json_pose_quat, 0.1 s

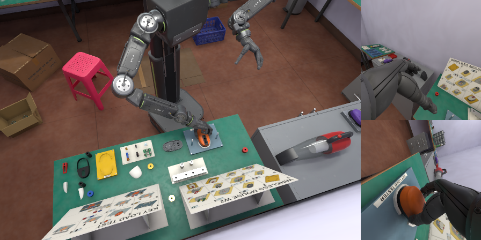R 542 -222 41, 48 -12 -87, 38 92 8, 51, tips 13 6 105, 20 69 105, 5 69 105, -8 35 47, -18 35 43. L 502 35 370, 42 -62 -66, -85 -53 -5, 81, tips 13 10 103, 18 -89 104, 3 -89 105, -11 -90 102, -24 -88 86. Base. Camera 835 -619 1028, -39 32 -87, 62 78 0
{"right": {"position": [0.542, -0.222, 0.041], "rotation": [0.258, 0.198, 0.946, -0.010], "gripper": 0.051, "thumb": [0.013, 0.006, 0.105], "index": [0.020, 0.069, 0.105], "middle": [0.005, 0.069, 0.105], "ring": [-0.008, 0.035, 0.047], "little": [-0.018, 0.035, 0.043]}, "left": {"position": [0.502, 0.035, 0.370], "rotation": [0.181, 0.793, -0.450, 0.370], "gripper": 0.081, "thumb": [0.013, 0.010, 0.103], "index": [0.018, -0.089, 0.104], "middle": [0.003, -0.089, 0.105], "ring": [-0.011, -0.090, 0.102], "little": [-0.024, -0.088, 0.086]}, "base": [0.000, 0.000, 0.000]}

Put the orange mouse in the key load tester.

{"right": {"position": [0.541, -0.221, 0.042], "gripper": 0.036, "thumb": [0.013, 0.025, 0.103], "index": [0.019, 0.060, 0.104], "middle": [0.005, 0.061, 0.103], "little": [-0.018, 0.035, 0.042]}, "left": {"position": [0.502, 0.035, 0.371]}}
